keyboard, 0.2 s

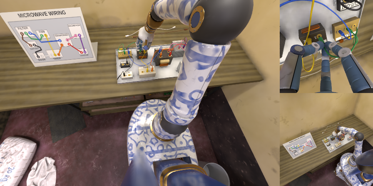R 0 500 547, -33 92 19, -76 -38 52, 1, tips 0 -15 146, 6 0 149, -5 0 149. Base. Head -7 66. Camera 1455, 0 91 41, 100 0 0

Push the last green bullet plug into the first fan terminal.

> f3 w2 z2
